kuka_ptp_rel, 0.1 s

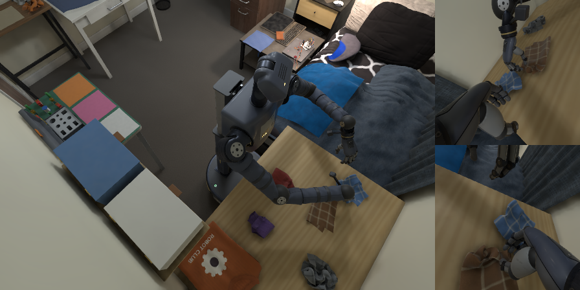R joints 53 -2 -54 54 48 -69 -21, 595 60 17, -10 -19 -98, 47 86 -21, 19, tips 15 32 123, 21 64 124, 4 67 125, -13 66 122, -28 68 109. L joints 15 46 -18 112 54 -66 -6, 504 246 83, 5 -3 -100, -82 57 -5, 46, tips 15 -16 124, 21 -77 125, 4 -77 125, -12 -78 121, -28 -80 109. Torso joints 720. Base. Camera 301 -566 1310, -29 33 -90, 79 62 -3

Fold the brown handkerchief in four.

R: GRIP(19.0)
R: SET_thumb({thumb_x 0.6, thumb_y 0.6, thumb_z 0.9})
R: SET_index({index_x 0.0, index_y -1.8, index_z 0.3})
R: SET_middle({middle_x 0.0, middle_y -3.0, middle_z 0.1})
L: GRIP(46.3)
